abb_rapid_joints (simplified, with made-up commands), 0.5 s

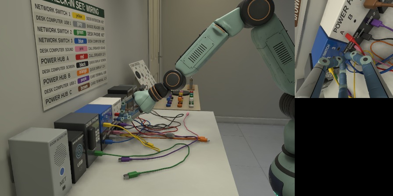R joints -6 13 113 19 -14 164, 621 45 106, 82 1 -58, -58 0 -82, 3, tips 0 -2 143, 13 3 146, -13 4 146. Torso joints 115. Base. Camera 354 903 381, 18 -96 -22, -98 -19 -1
MoveAbsJ [-5.7,12.9,113.2,19.1,-13.7,163.6], v10, fine, tool0;
g_MoveTo 3.2;
Set_thumb [0.0,-2.4,143.0];
Set_index [12.7,3.3,145.7];
Set_middle [-12.8,3.7,146.0];
Set_torso [115.1];
Set_base [0.0,0.0,0.0];

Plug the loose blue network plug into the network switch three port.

MoveAbsJ [-6.7,13.1,111.3,37.2,-12.8,147.0], v150, fine, tool0;
g_MoveTo 0.0;
Set_thumb [0.0,3.4,139.7];
Set_index [-4.9,-2.9,135.9];
Set_middle [4.8,-3.0,136.0];
